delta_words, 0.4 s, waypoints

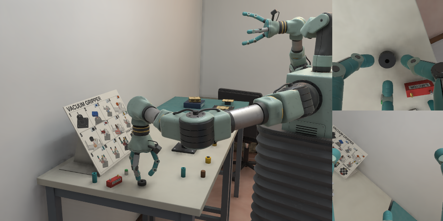R 387 -23 1556, -100 7 6, 5 -12 99, 142, tips 0 -82 147, 71 41 147, -71 41 147. L -84 489 1044, 0 100 0, -31 0 -95, 46, tips 0 31 147, 27 -15 147, -27 -15 147. Base. Camera 538, 0 24 97, 100 -1 0

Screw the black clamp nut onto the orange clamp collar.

R right 0 tipaway 0 L right 1 down 35 away 2 open 1i500500499m500499500 B500500500
